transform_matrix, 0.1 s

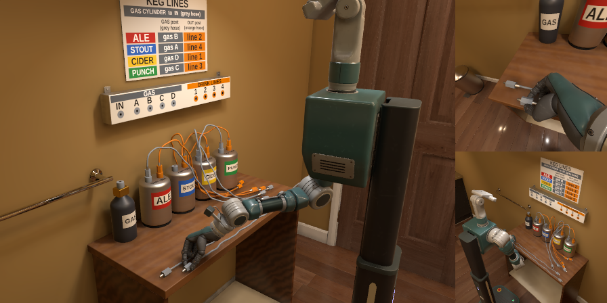R 431 165 14, -2 62 -79, 98 -15 -15, 4, tips 15 34 124, 17 60 124, 6 44 70, -10 40 62, -21 40 55. Base. Camera -151 961 727, 46 -83 -32, -87 -49 1
matrix: 0.210 0.977 -0.023 0.431 0.773 -0.152 0.616 0.165 0.598 -0.147 -0.788 0.014; gripper: 0.004; thumb: 0.015 0.034 0.124; index: 0.017 0.060 0.124; middle: 0.006 0.044 0.070; ring: -0.010 0.040 0.062; little: -0.021 0.040 0.055
base: 0.000 0.000 0.000

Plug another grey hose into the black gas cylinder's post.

matrix: 0.214 0.977 -0.027 0.431 0.777 -0.153 0.611 0.164 0.593 -0.152 -0.791 0.013; gripper: 0.000; thumb: 0.020 0.073 0.102; index: 0.023 0.025 0.104; middle: 0.006 0.044 0.067; ring: -0.010 0.040 0.060; little: -0.021 0.040 0.054
